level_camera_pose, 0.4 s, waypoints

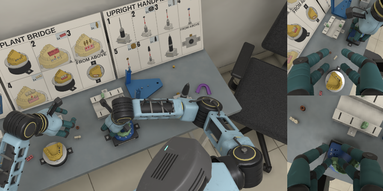R -40 1169 481, -14 98 13, 70 0 72, 24, tips 19 -20 131, 19 20 131, -19 13 132, -19 -14 133. L -200 1032 444, 38 82 43, 75 0 -66, 24, tips 19 20 131, 19 -20 131, -19 -20 131, -19 20 131. Base. Camera 2032, 5 88 47, 100 -6 0
R490792370486598513570500572024t500500500i500500500m500500500r500500500 L450758361538582543575500434024t500500500i500500500m500500500r500500500 B500500500

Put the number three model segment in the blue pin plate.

R490794370486598513570500572024i500499500m500495498r500506498
